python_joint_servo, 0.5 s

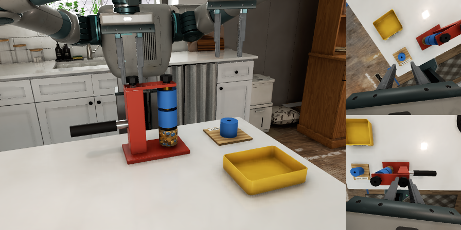R joints 104 23 -84 100 104 -98 -100, 570 -61 227, 0 0 -100, -4 -100 0, 32. L joints 123 43 -103 108 -65 92 -134, 540 223 277, 0 0 -100, -29 -96 0, 52. Torso joints 731. Base. Camera 1287 -101 388, -92 19 -35, 21 98 -2
right.servo_j([1.808, 0.410, -1.474, 1.743, 1.818, -1.716, -1.742])
right.gripper.move(0.032)
left.servo_j([2.149, 0.752, -1.792, 1.891, -1.128, 1.612, -2.331])
left.gripper.move(0.052)
torso.move(0.731)
base.move(0.000, 0.000, 0.000)

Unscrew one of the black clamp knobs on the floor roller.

right.servo_j([1.757, 0.399, -1.403, 1.740, 1.780, -1.777, -2.674])
right.gripper.move(0.000)
left.servo_j([2.148, 0.753, -1.793, 1.892, -1.129, 1.610, -2.331])
